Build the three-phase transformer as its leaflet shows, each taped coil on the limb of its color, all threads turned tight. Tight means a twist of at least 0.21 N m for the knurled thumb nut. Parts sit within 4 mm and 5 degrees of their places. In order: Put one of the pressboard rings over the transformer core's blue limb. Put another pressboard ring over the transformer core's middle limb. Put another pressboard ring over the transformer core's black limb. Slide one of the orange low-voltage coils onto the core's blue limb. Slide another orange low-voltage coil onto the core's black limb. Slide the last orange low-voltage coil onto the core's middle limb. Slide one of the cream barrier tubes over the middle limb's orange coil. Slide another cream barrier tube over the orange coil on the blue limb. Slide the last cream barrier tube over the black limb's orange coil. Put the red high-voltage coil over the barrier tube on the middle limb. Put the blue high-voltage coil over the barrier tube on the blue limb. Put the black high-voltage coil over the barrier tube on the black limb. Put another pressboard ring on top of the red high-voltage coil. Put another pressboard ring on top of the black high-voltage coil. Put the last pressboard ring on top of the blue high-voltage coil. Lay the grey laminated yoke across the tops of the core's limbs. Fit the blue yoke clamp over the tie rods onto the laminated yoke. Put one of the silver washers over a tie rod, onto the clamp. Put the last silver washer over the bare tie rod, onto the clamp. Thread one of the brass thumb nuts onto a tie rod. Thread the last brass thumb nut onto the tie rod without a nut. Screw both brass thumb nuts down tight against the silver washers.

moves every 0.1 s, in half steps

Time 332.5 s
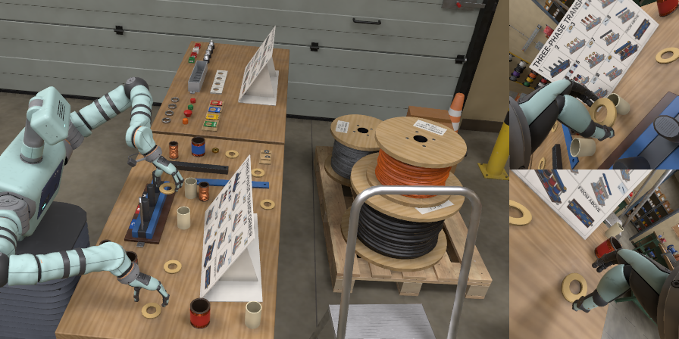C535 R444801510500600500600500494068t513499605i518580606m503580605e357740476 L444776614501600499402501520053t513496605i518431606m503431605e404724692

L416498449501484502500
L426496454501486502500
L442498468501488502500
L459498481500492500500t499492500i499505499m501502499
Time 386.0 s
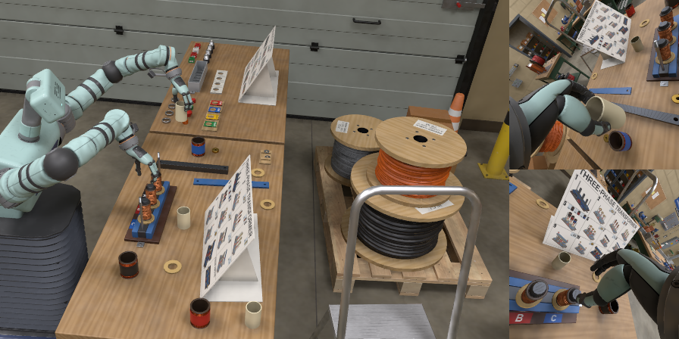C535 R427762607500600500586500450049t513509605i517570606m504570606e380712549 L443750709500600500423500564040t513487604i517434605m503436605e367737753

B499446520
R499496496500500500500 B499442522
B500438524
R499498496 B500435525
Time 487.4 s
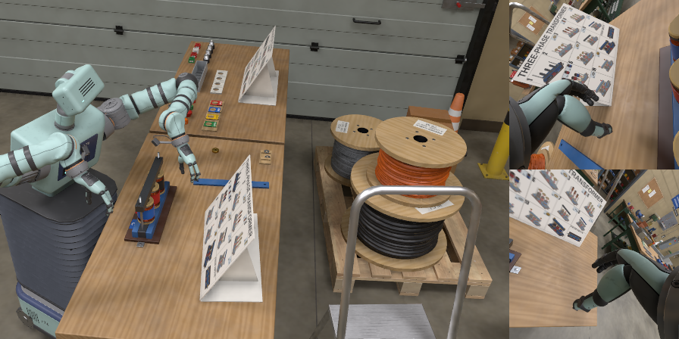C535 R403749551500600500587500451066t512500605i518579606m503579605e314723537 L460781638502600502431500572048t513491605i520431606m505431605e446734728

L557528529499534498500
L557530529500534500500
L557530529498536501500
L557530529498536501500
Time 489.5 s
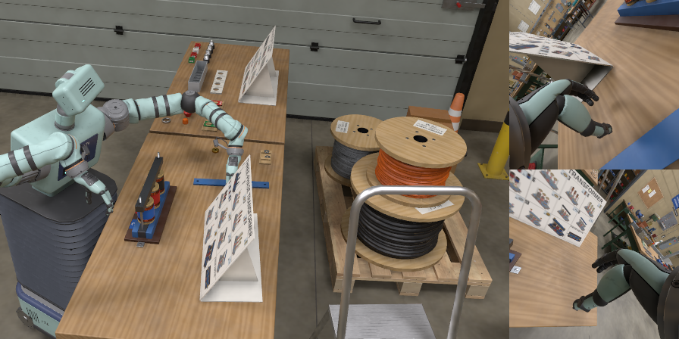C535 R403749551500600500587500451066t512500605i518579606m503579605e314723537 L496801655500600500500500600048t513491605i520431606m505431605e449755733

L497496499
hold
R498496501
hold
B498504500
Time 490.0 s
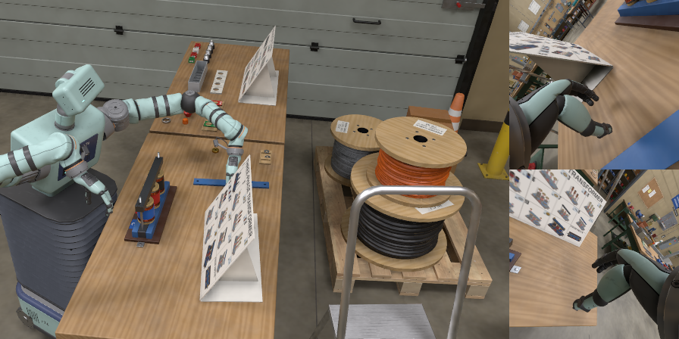C535 R403749551500600500587500451066t512500605i518579606m503579605e314723537 L496801655500600500500500600048t513491605i520431606m505431605e450755733

B493515500
B487528500
B483534500
B484532500
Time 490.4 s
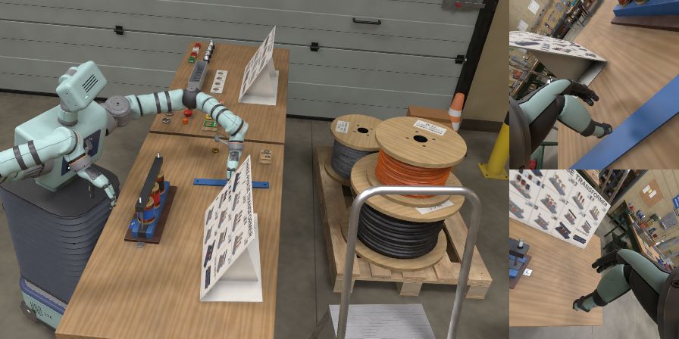C535 R403749559500600500587500451066t512500605i518579606m503579605e314723549 L496801663500600501500499600048t513491605i520431606m505431605e450755745

B489522500
hold
hold
hold
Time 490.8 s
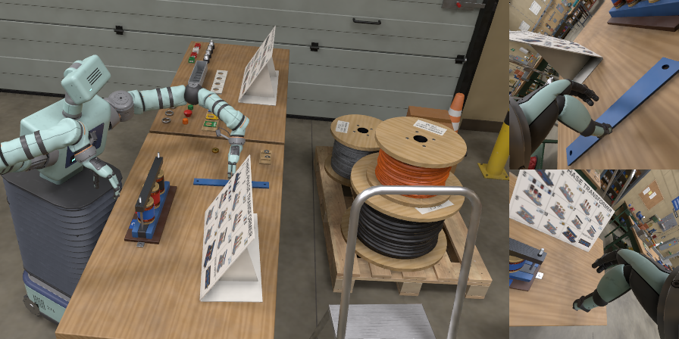C535 R404749569500600500587500451066t512500605i518579606m503579605e314723555 L497801672500600500500500600048t513491605i520431606m505431605e451756750

L497496503
hold
hold
hold
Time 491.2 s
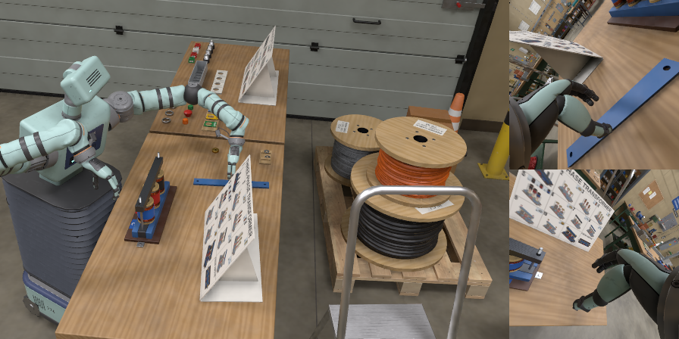C535 R404749570500600500587500451066t512500605i518579606m503579605e314723555 L497801673500600500500500600048t513491605i520431606m505431605e450755750

hold
hold
hold
L497510503
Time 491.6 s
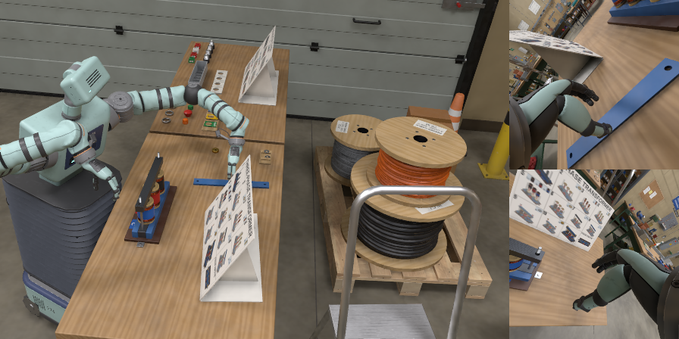C535 R404749569500600500587500451066t512500605i518579606m503579605e314723555 L497801672500600500500500600048t513491605i520431606m505431605e450755750

L498526505
L499534503
L499536503
L499528503
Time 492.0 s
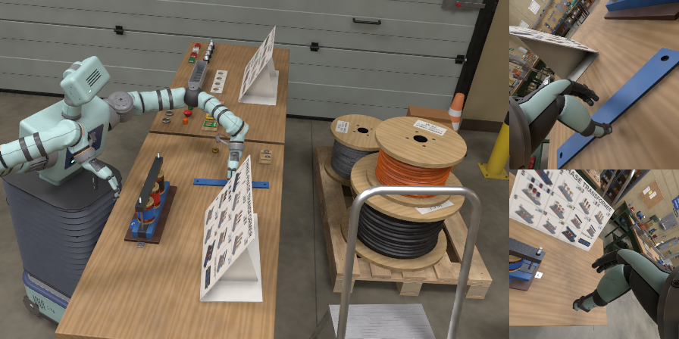C535 R404749569500600500587500451066t512500605i518579606m503579605e314723555 L497809673500600500500500600048t513491605i520431606m505431605e451759750

L499518503
L498506501
L496500501
hold
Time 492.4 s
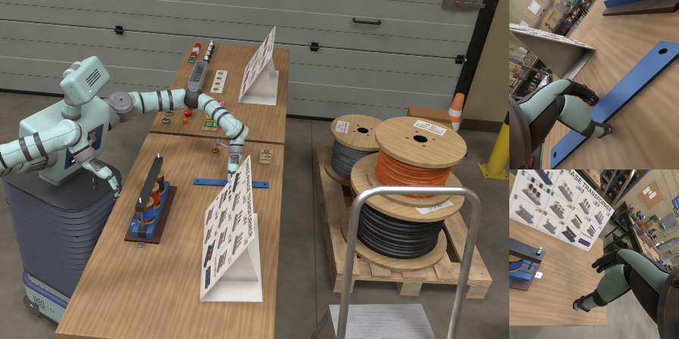C535 R404749569500600500587500451066t512500605i518579606m503579605e314723555 L497811673500600500500500600048t513491605i520431606m505431605e451760750

hold
Lt500498500i500502500m500503500
Lt500492500i500508500m500508500
Lt500488500i500512500m500512500
Lt500489500i500512500m500512500
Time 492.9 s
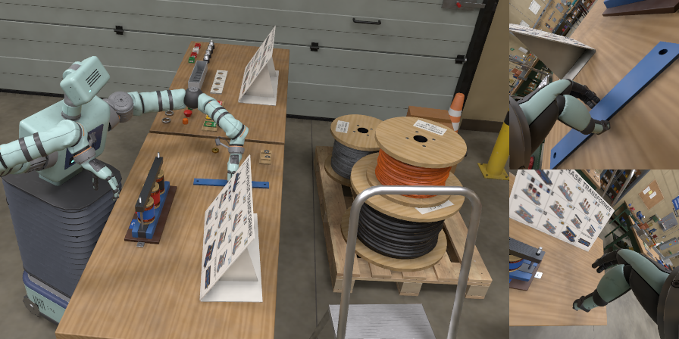C535 R403749569500600500587500451066t512500605i518579606m503579605e314723555 L497811673500600500500500600035t513485605i520436606m505438605e451760750

Lt500499500i500501500m501500500
Lt501492498i500501499m500502498
Lt501484496i499505498m500506497
L498500501t501482495i499507498m500508497
Lt501481495i499510498m500511497
Li499510498
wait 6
L498496501
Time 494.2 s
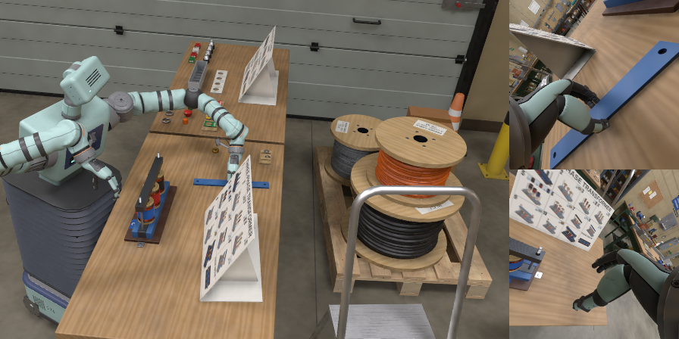C535 R404749569500600500587500451066t512500605i518579606m503579605e314723555 L497811673500600500500500600031t513482604i520439605m506439605e451760750

L496484501
L494470500500498500500
L490456495500494500500
L483446489500490500500
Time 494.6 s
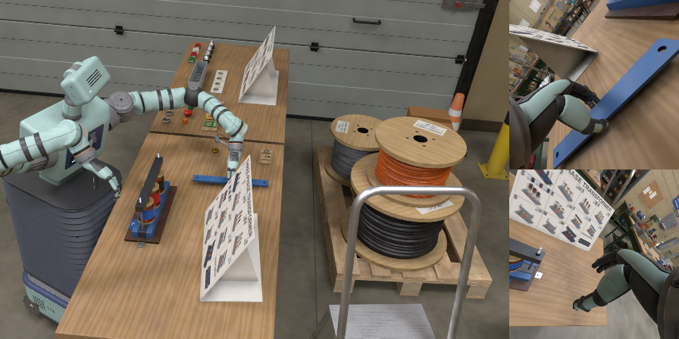C535 R404749569500600500587500451066t512500605i518579606m503579605e314723555 L496807672500600500498500600031t513483604i520439605m506439605e450758751

L471442483500484500500
L462442477499480498500
L455440469500474500500
L449438465498470501500e495458498
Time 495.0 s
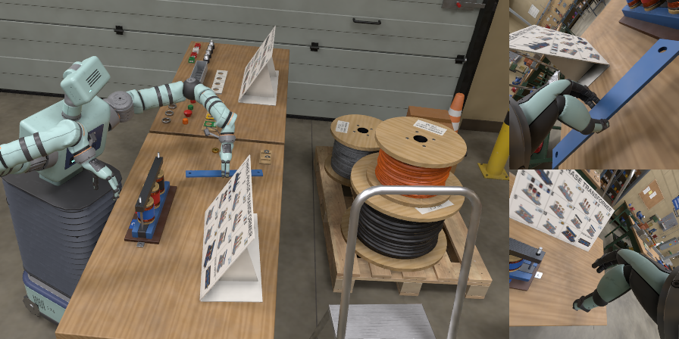C535 R404749569500600500587500451066t512500605i518579606m503579605e314723555 L490796668501600500485500599031t513483604i520439605m506439605e449750753

L447440466498470501500e495458493
L447440466500470500500
L447440464500470500500
L447442464499468503500
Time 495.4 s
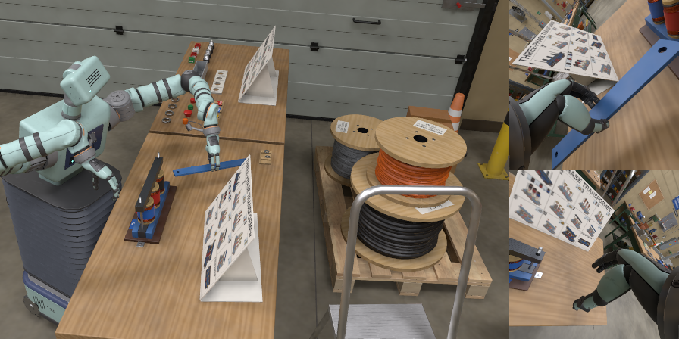C535 R404749569500600500587500451066t512500605i518579606m503579605e314723555 L477782659501600500460500592031t513483604i520439605m506439605e447741751

L447446464499468503500
L447452466500470500500
L447458466500470500500
L447466464500468500500
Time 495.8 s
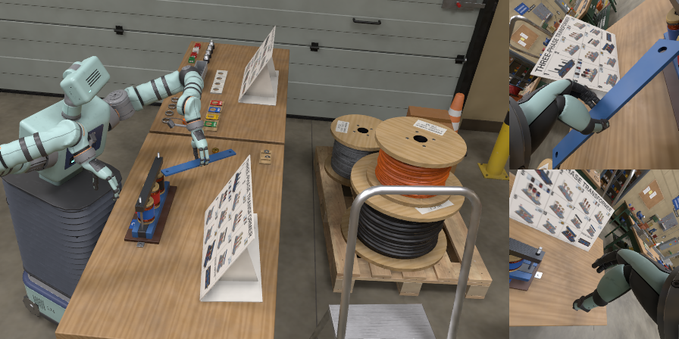C535 R404749569500600500587500451066t512500605i518579606m503579605e314723555 L467773652500600500441500581031t513483604i520439605m506439605e448733744

L447472464500468500500
L447476466500468500500
L446478466500468500500
L446480466498470501500
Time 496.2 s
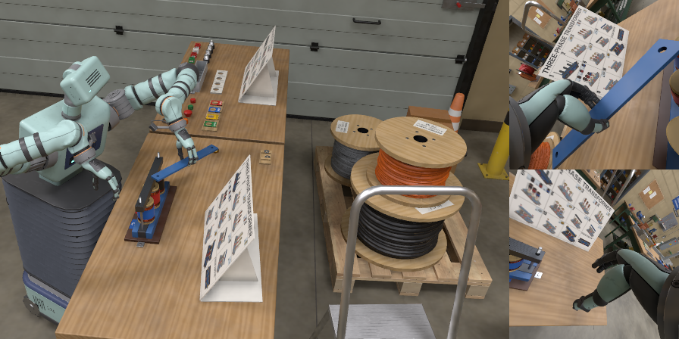C535 R404749569500600500587500451066t512500605i518579606m503579605e314723555 L454767643500600501421500562031t513483604i520439605m506439605e446724732

L447480466498470501500
L447480466500468500500
L447480466500468500500
L448482468500470500500
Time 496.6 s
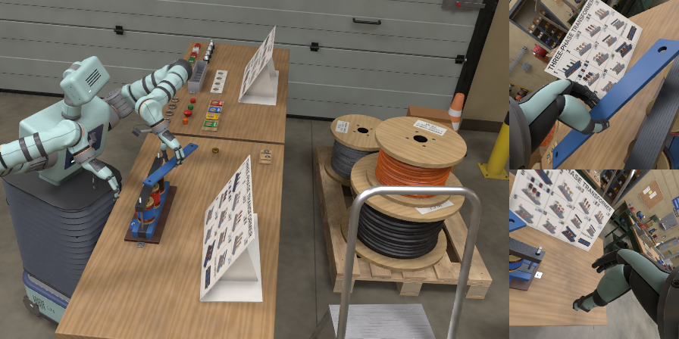C535 R404749569500600500587500451066t512500605i518579606m503579605e314723555 L443764634500600500409500541031t513483604i520439605m506439605e441714717

L451482469500470500500
L451484471500472500500t502481495m499511496
L456486473499476498500
L464490477497478499500
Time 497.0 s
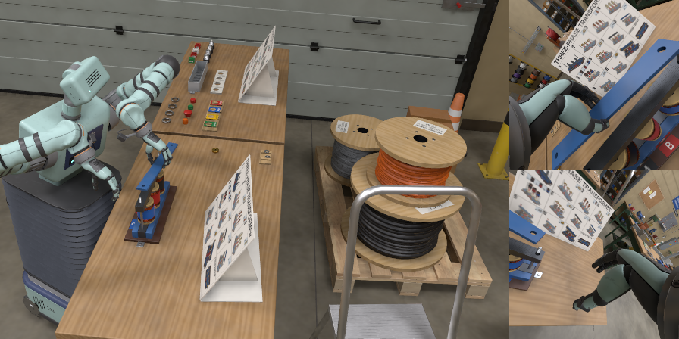C535 R403749569500600500587500451066t512500605i518579606m503579605e314723555 L432761627500600501402500520031t513483604i520439605m505439605e430705703

L471492483498482501500
L474494488500486500500
L482494492500490500500
L487494494498494501500
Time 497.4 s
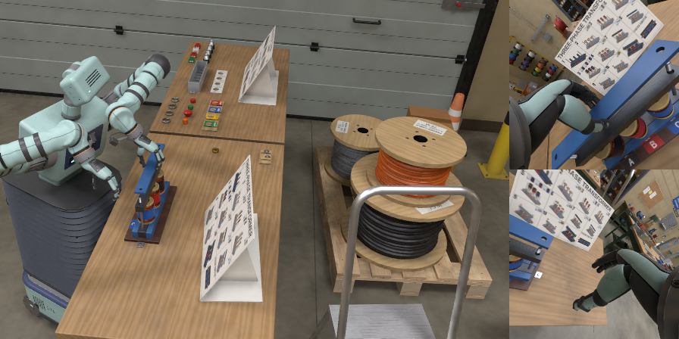C535 R403749569500600500587500451066t512500605i518579606m503579605e315723555 L427761623500600501400500509031t514483604i520439605m505440605e424702696

L493496498500496500500
hold
hold
hold
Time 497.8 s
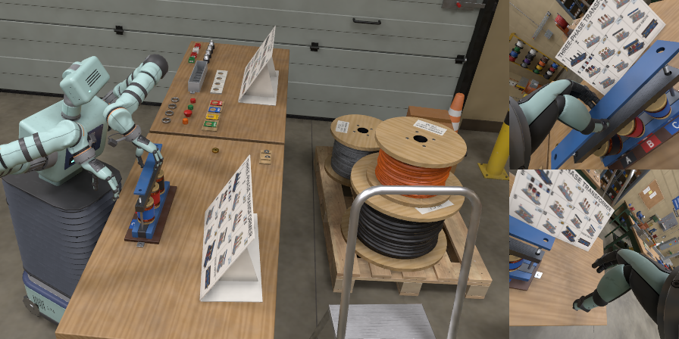C535 R403749569500600500587500451066t512500605i518579606m503579605e315723555 L426761622500600501400500507031t514483604i520439605m505440605e423701695

hold
L500496506
hold
hold
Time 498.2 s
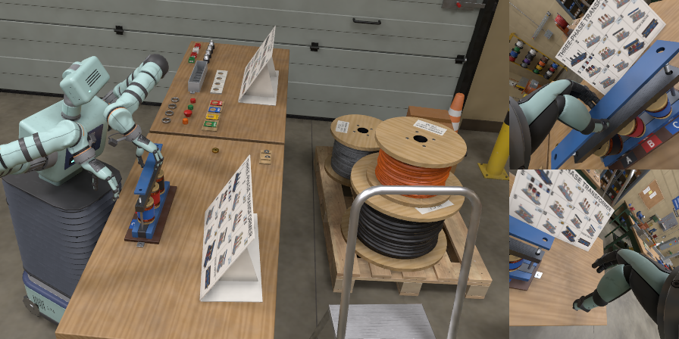C535 R403749569500600500587500451066t512500605i518579606m503579605e315723555 L426761623500600501400500507031t514483604i520439605m505440605e423701695

hold
L499504504500502500500
L499514504500506500500
L499514504
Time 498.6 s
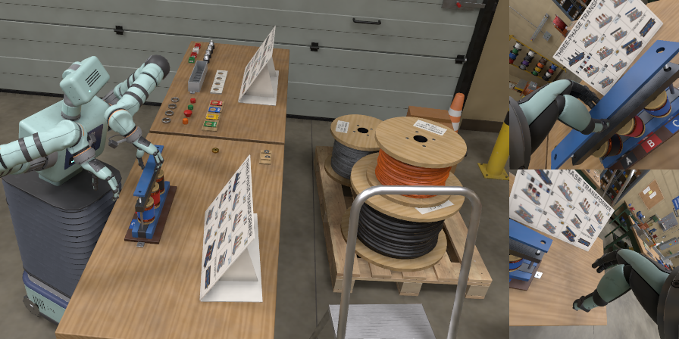C535 R403749569500600500587500451066t512500605i518579606m503579605e314723555 L427764623500600501400500510031t514483604i520439605m505440605e424702695

L499508504
L499502503
hold
hold
L499500503t500481495i500508499
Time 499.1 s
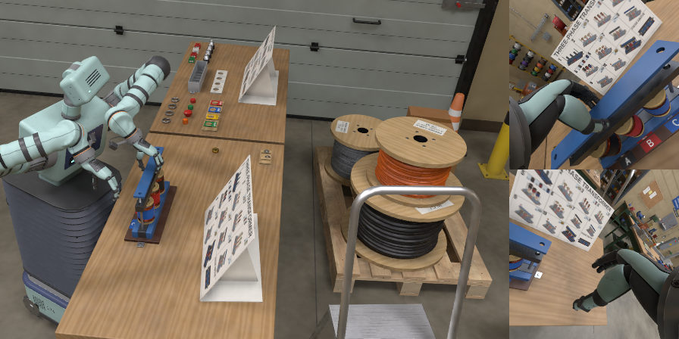C535 R403749569500600500587500451066t512500605i518579606m503579605e314723555 L427765623500600501400500510031t514483604i520439605m505440605e424703695

L499504503
L499506503
L499506503
L497504503
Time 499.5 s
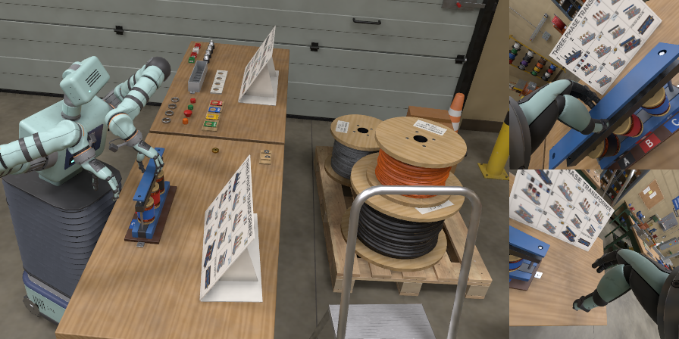C535 R403749569500600500587500451066t512500605i518579606m503579605e315723555 L427767623500600501400500509031t513483604i521439606m505440605e425704694

L498502505
hold
hold
hold
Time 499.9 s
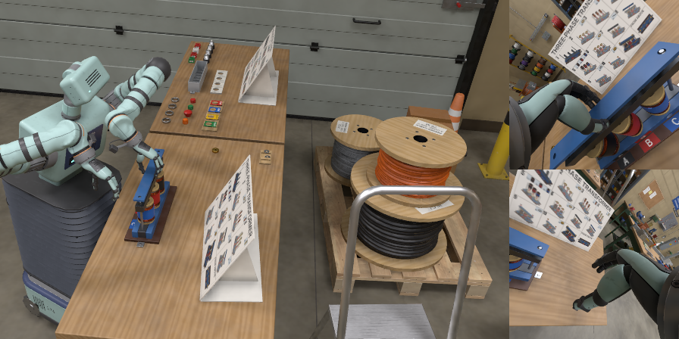C535 R403749569500600500587500451066t512500605i518579606m503579605e314723555 L426768623500600501400500510031t513483604i521439606m505440605e425704694

L499504503
L499512503498500501500
L499514504
L499512504498500501500
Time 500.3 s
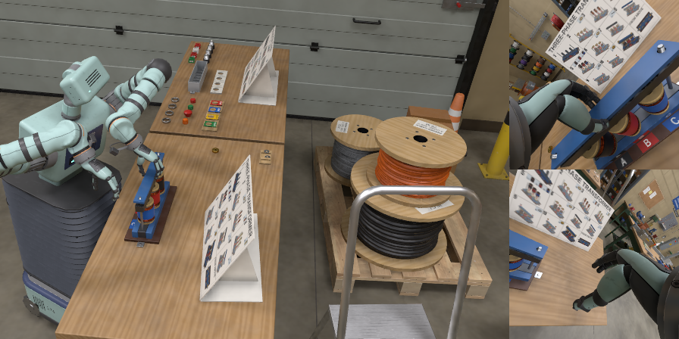C535 R403749569500600500587500451066t512500605i518579606m503579605e315723555 L426771623500600500400500509031t513483604i521439606m505440605e426705694

L499510504497500499500
L499508504
hold
L499498503
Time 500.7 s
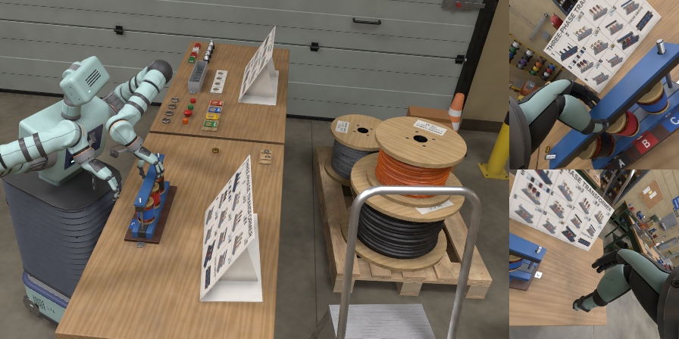C535 R403749569500600500587500451066t512500605i518579606m503579605e314723555 L426773623500600499400500509031t513483604i521439606m505440605e426706693

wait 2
L499496504m500507498
Lt500486497i499503500
Lt499499501i499492502m499516488
Lt499515502i495481501m499526471
Lt500520500i495475498m500523463
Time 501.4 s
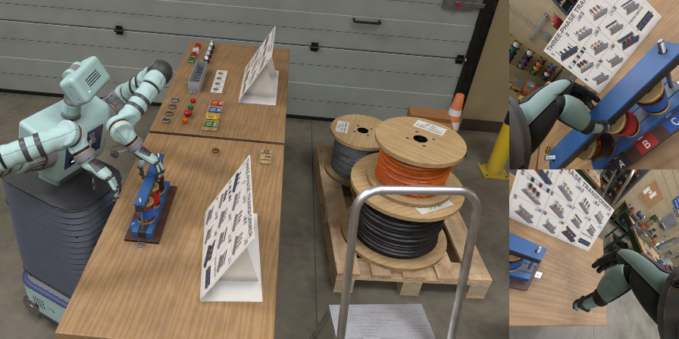C535 R404749568500600500587500451066t512500605i518579606m503579605e315723555 L427773623500600499400501509039t513489606i519430608m504444599e427706694

Lt500520498i494482497m500519467
L489494504t500515497i496491497m501506482
Lm501502494
Lm500500496
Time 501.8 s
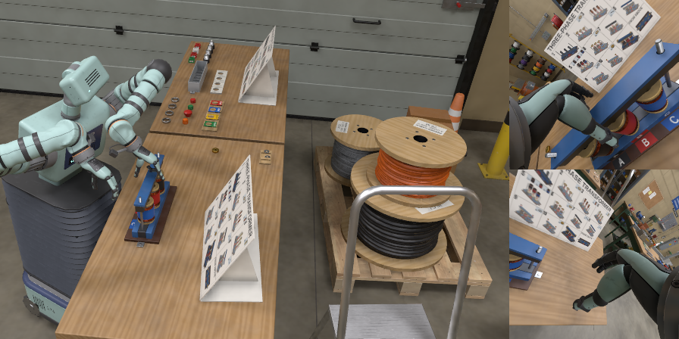C535 R403749569500600500587500451066t512500605i518579606m503579605e314723555 L426773623500600499400500510058t513509604i513413604m505464566e426705693

hold
L503494503t500498501i500503501
L501474508t500492501i500508499m500500499
L503458516t500489497i500512493
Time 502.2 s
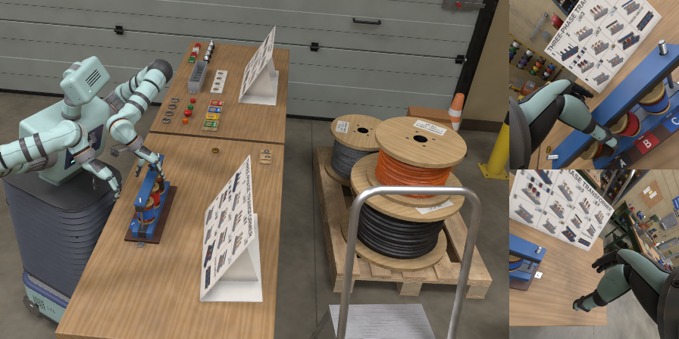C535 R404749569500600500587500451066t512500605i518579606m503579605e315723555 L427771624500600499400500509056t513508604i513417605m505463563e426705695

L521464529t500489493i500512488
L539480539i500510488
L557494552t501497494i501510493
L568504565t495504492i500503497
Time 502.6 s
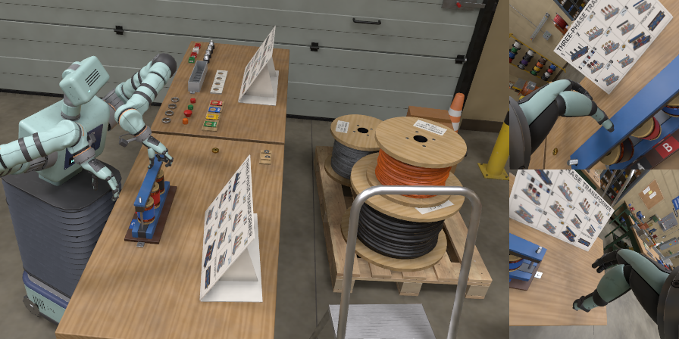C535 R403749569500600500587500451066t512500605i518579606m503579605e315723555 L435767632500600499400500510030t514490606i513433592m505464562e430704705

L574508571500498500500i500503499
L574510571t498501489i500503500
L574516571t500492492
L574524571t500498499i500501500e535548575
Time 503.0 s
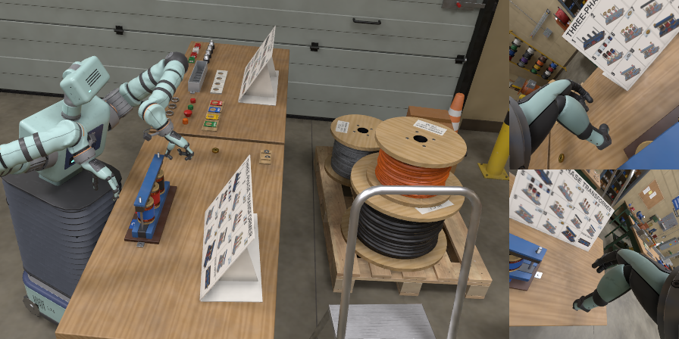C535 R403749569500600500587500451066t512500605i518579606m503579605e314723555 L450769645500600498400500509030t513493594i513436591m505464562e439710723

L574528569t500496499i501505498m500500499
L574528569t500499498i500501500m501500500
L574526569500498500500t500498497
L572526570t500497498m500500501
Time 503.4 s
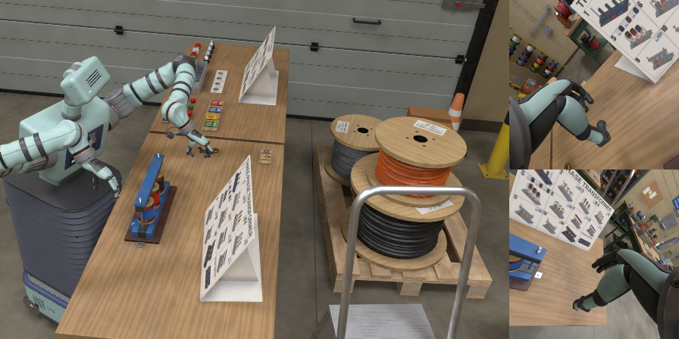C535 R404749569500600500587500451066t512500605i518579606m503579605e314723555 L467776661500600499400500509024t513488591i514439591m505464562e443721740

L572528570i500502499m499500500
L573528567t500494499i501506498m500500498
L573528567502498499500t500499500i500499500m500499500
L574528569m500500501
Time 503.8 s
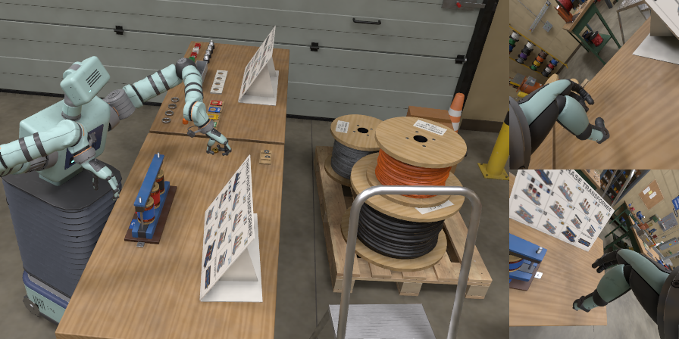C535 R404749569500600500587500451066t512500605i518579606m503579605e314723555 L483783676499600499400499508018t513483590i514442590m505463561e443729753

L572528570m500500501
L571526568
L573526567
L573528567e498516513
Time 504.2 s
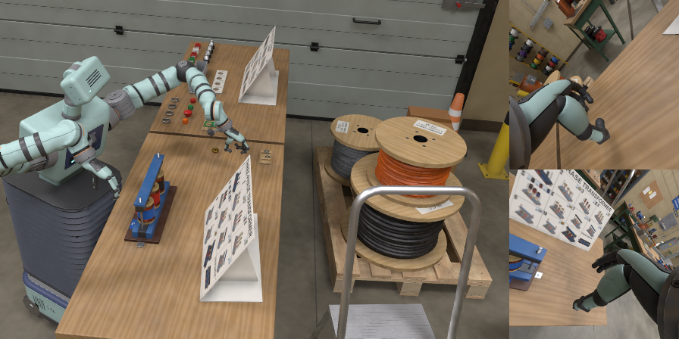C535 R404749569500600500587500451066t512500605i518579606m503579605e314723555 L502790693499600500400499507021t513484590i514438591m505463562e441735760

L571528568499498498500e502514506
L573526567
L572526566
L570526564
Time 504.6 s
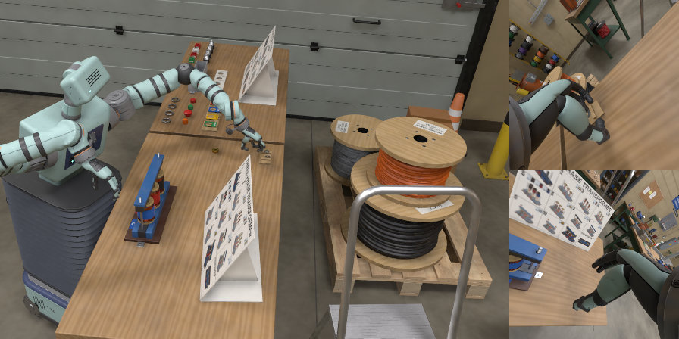C535 R404749569500600500587500451066t512500605i518579606m503579605e314723555 L519797709499600499400499507021t513484590i514438591m505463562e442739761

L564524560
L557520552
L543514538
L530508525501498497500
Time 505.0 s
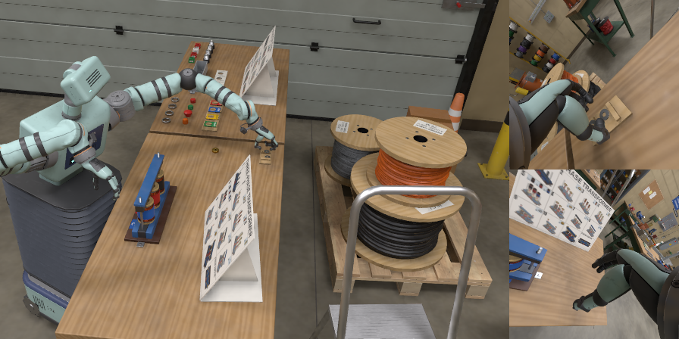C535 R404749569500600500587500451066t512500605i518579606m503579605e314723555 L531802720499600499400499507021t513484590i514438591m505463562e444744759

L515502512
hold
hold
hold
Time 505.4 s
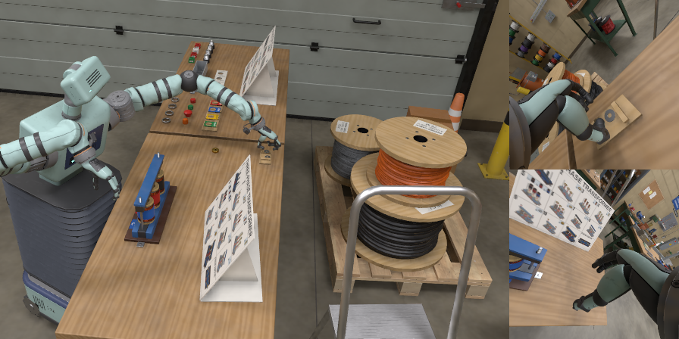C535 R404749569500600500587500451066t512500605i518579606m503579605e314723555 L534804723500600500400500506021t513484590i514438591m505463562e445745758

hold
hold
L497496497
L496494495
hold
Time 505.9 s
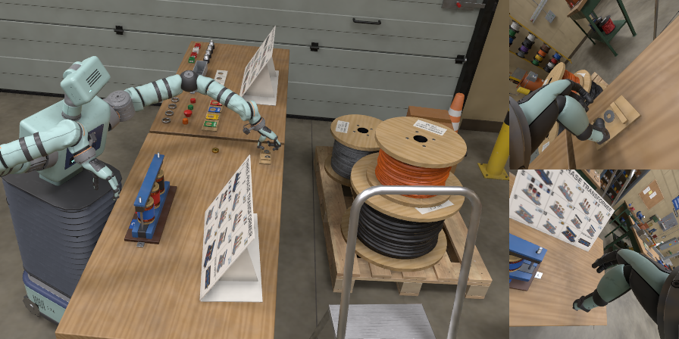C535 R404749569500600500587500451066t512500605i518579606m503579605e314723555 L534804722500600500400500506021t513484590i514438591m505463562e445745758

hold
hold
L492510501
L488524502
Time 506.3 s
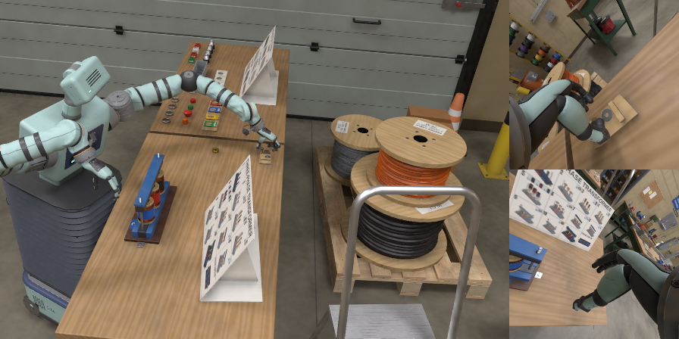C535 R404749569500600500587500451066t512500605i518579606m503579605e314723555 L533805722500600500400500506021t513484590i514438591m505463562e445745758

L490528501
L494530500e506508492
L496526501e507506489
L498518501
